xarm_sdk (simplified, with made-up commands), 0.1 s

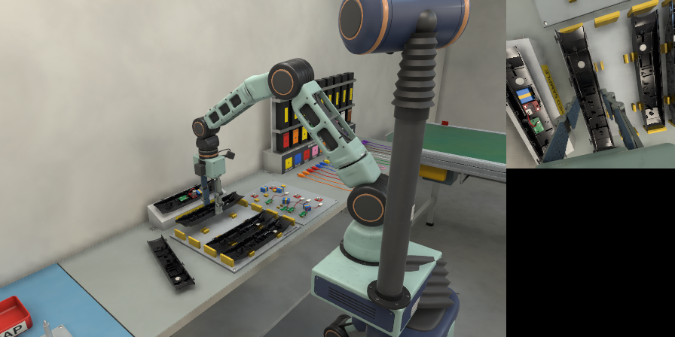R 566 64 866, 1 0 -100, -100 0 -1, 48. Base. Camera -306 800 1448, 63 -68 -37, -74 -67 -3
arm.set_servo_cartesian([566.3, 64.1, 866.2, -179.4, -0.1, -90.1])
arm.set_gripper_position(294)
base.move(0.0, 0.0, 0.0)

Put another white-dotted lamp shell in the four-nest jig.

arm.set_servo_cartesian([566.3, 64.1, 860.1, -179.5, -0.1, -90.1])
arm.set_gripper_position(235)
base.move(0.0, -0.1, 0.0)
